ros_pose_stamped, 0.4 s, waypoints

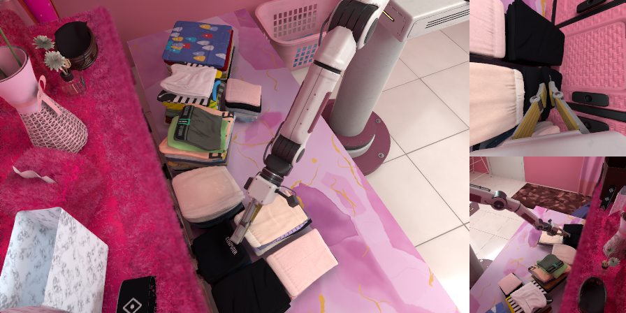R 745 450 141, 72 45 -53, 45 28 85, 8. Camera 831 729 1019, -17 -50 -85, -93 37 -4
pose: {position: {x: 0.7455, y: 0.4503, z: 0.1413}, orientation: {x: 0.426, y: 0.765, z: 0.422, w: 0.234}}
gripper: {position: 0.0079}

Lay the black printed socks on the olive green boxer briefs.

pose: {position: {x: 0.7744, y: 0.4535, z: 0.2625}, orientation: {x: 0.426, y: 0.766, z: 0.421, w: 0.234}}
gripper: {position: 0.0065}
